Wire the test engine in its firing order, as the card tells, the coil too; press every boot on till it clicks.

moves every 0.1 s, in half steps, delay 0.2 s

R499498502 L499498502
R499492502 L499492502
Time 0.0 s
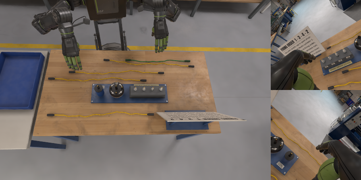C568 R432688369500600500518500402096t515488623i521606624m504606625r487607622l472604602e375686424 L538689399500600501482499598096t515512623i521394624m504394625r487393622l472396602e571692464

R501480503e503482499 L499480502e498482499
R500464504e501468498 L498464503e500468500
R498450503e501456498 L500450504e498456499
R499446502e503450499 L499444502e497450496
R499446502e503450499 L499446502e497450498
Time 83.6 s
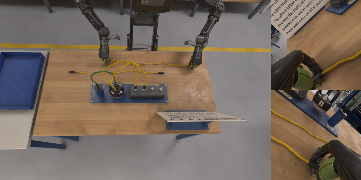C568 R459774422500600500496500400013t515531624i524558626m507559625r490540566l479539559e415714508 L625775414500600500505500600012t515470625i524444626m506442625r490460565l479461559e665714504

Rt502518494i498491497m499492496r500500497 Lt502480494i499508497r500500497
Rr500500497l501501497 Lt502481494r500500497l500500498
Ri499491497r500500497 Lr500500497l500500498
R498498499499500497500 L500498500
R498494499499500493500m500492497r500501497l500500498 L501494498498498503500r500499497l500499498
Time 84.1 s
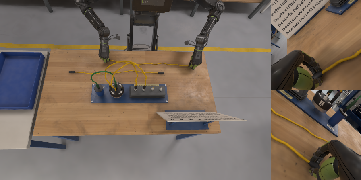C568 R459774422500600500496500400011t515532624i523558625m506559625r490540561l479540555e415714508 L625775415500600500505500600011t515469625i524444626m506442625r490460561l479460555e665714504

R497484496500500484500 L501482494497496510500
R495472493500500472500 L502470492496494516500
R493466487497500464500r500501498l500501498 L501462489495494518500i498509497r500499498l500499498
R494464483496500461500 L500460484494494519500
R495466476496502461500 L501460478493494521500
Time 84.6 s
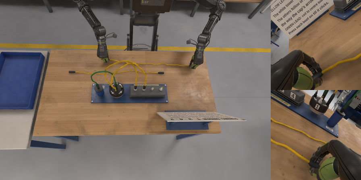C568 R458769420520598499496500400011t515532624i524558625m506559625r490541557l479540552e411705509 L625770412490599497501503600011t515469625i524444626m506442625r490459557l479459552e667710505

R495468472495502460500r499501499l500501499 L501462473493492521500r499499499
R494468469494502462500 L502464471494492519500
R494470469493504464500 L500466470494494519500
R495470468491506463500 L499468469493494521500
R498472467491508463500 L495468468493492521500
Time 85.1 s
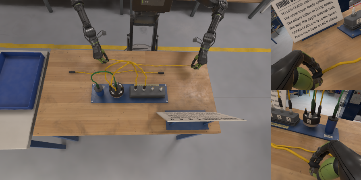C568 R458760412552585493494496400011t515532624i524558625m506559625r490542556l478542551e407693505 L625760405472595490494509599011t515469625i524444626m506442625r490458556l478459551e668708503

R501472466489508462500 L495468468493492521500
R504474468489508462500 L490468469493494521500
R508476470488512464500 L487470470494494519500
R509476471487516465500 L484474471495492520500
R512478470486518467500 L484476471494492522500
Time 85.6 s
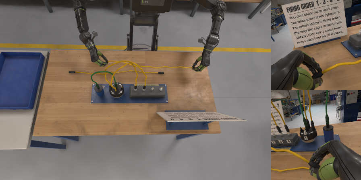C568 R459753402577561481483490402011t515532624i524558625m506559625r490542556l478542551e414712509 L621752395455587482485512598011t515469625i524444626m506442625r490458556l478459551e666712500

R514478471487520470500 L482474471493492521500
R517478473487522470500 L479474472493492521500
R519480474488524473500 L477476476493494521500
R520482477489528475500 L474478476493494521500
R520482477489530478500 L474480476494492519500
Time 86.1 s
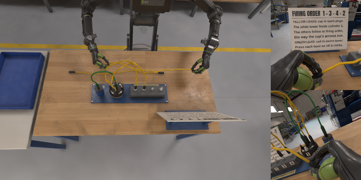C568 R464746393585534459461487409011t515532624i524558625m506559625r490542556l478542551e424728510 L615745387440575474476514596011t515469625i524444626m506442625r490458556l478459551e661719495

R522482478489532478500 L476480477494492519500
R523482479490534481500 L475480479493492521500
R524482481491534483500e494494474 L474482481493492521500i497510496m500507498r500499500
R521482482493536484500e510510474 L473482483493494521500
R522486485494536485500 L475484484493494521500
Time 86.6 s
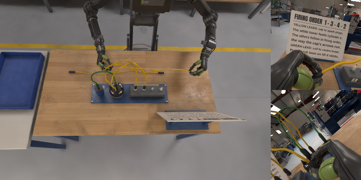C568 R469741385573514433433489426011t515532624i524558625m506559625r490542556l478542551e426730507 L608740380429561465466513593011t515469625i524444626m506442625r490458556l478459551e655727492

R524486486495536488500 L477486485493492521500
R524486486496538491500 L476488486494492519500
R524486486497540494500 L475488488494492519500
R523488488497538494500 L475488488493494521500
R523488488497538494500 L476490489493494521500
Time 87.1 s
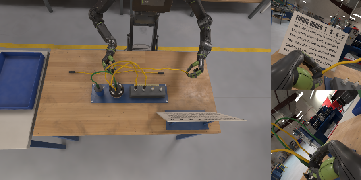C568 R474738380545504411411494454011t515532624i524558625m506559625r490542556l478542551e439741500 L601736375421544457457511590011t515469625i523444626m506442626r490457556l478459551e646735490

R522490489497540494500 L477492492494492522500
R522490489498540495500 L476492494494492522500
R524490490497538496500 L476492494494494519500
R523492492499538497500e587516455 L476494494494494519500
R522494494499540497500e568502444 L476496498493492521500
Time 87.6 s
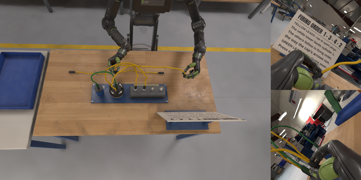C568 R480735376511500401401498489011t515532624i524558625m506559625r490542556l478542551e463752491 L594733371417525450450507586011t515469625i523444626m506442626r490457556l478459551e636742489

R522494494499540497500e553490434 L475498500493492521500
R522494494499538497500e552484433 L475498500494492519500
R521496496501538498500e561484445 L478498499494494519500
R517496498500532500500 L481500501495494518500
R512498500500522500500 L486500504496496511500
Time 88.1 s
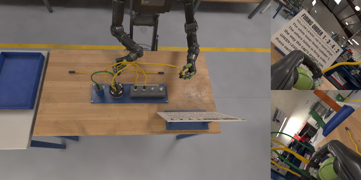C568 R484734374474500403403500526011t515532624i524558625m506559625r490542556l478542551e480750475 L588732370418506443443502582011t515469625i523444626m506442626r490457556l478459551e624749490

R504498500500512500500 L491498504499498506500
hold
R498498503
hold
hold
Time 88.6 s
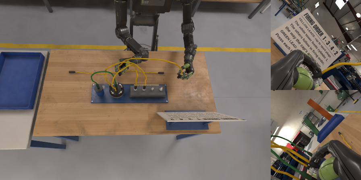C568 R486734374464500407407500536011t515532624i524558625m506559625r490542556l478542551e486748471 L586732370419500442442499581011t515469625i523444626m506442626r490457556l478459551e620751491

hold
R503498490500502500500
R510500478
R519500462501500503500e517478461
R525500447503498504500e512464442
R521500443e508454433
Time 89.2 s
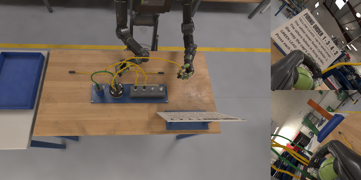C568 R488734371463500407407499537011t515532624i524558625m506559625r490542556l478542551e489745466 L586732370419501442442499581011t515469625i523444626m506442626r490457556l478459551e620751491

R512502445502500501500e506454439
R501504457502500501500e504462452
R494504469502500501500e504472468
R491506479t501518494i498492498m500491496r500501500e504482481
R495508488e502488488
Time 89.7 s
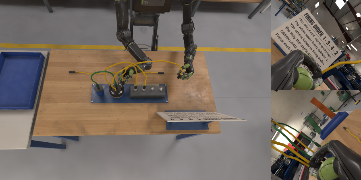C568 R491735356463500407407496537011t515532624i524558625m506559625r490542556l478542551e491735452 L586732370419501442442499581011t515469625i523444626m506442626r490457556l478459551e620751491

R497508496e498490492
R497510501e498494495
R496512503e501496498 Lt501481494i499509496m500508496
R496510503
R499506502
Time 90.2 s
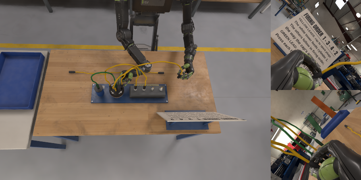C568 R490738354463501407407496537011t515532624i523558626m507559625r490543556l478542551e491733450 L586732370419501442442499581011t515469625i523444626m506442626r490457556l478459551e620751491

R499504502
R499500502
hold
hold
hold
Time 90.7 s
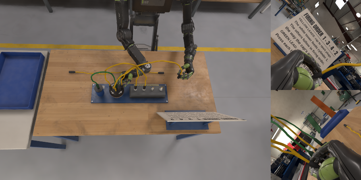C568 R490740354463501407407496537011t515532624i523558626m507559625r490543556l478542551e491733450 L586732370419501442442499581011t514469624i524444625m507442626r490457556l478459551e620750491

R500502504499500497500t503525490i498488495m498487493
R501508503498500495500t503529488i498487495m498485493e500496496
R499512502t504530487i498486494m499484492e499494493 Lt503481494
R499516502499500497500e503494495
R499520502e505494496
R500520500e505494496
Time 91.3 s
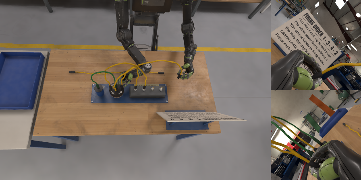C568 R490741354463500407407499537010t516533624i525558626m507559625r490543556l478542551e491732449 L586732370419501442442499581011t514469625i524444625m507442625r490457556l478459551e620751491

R500522500e505494496
R500524500t501528488i495485494e506494497
R502524501e505496498
Re503496499
R501518503i496483493m496484493
